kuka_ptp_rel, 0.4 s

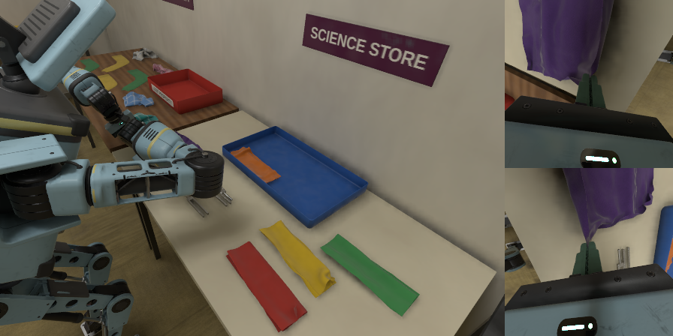R joints 110 24 -94 129 54 -88 14, 411 -32 69, 38 12 -92, 92 0 39, 2. L joints 124 62 -110 141 57 -68 -6, 412 216 67, 37 -13 -92, -93 1 -37, 2. Torso joints 373. Base. Camera 105 -842 714, 53 58 -62, 75 -66 2

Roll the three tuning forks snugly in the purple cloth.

R: PTP_REL {A1 -1.18, A2 -0.46, A3 -1.11, A4 1.22, A5 -1.36, A6 -0.73, A7 1.67}
R: GRIP(2.9)
L: PTP_REL {A1 -1.71, A2 0.04, A3 -0.90, A4 1.64, A5 -2.91, A6 -0.79, A7 2.02}
L: GRIP(2.9)
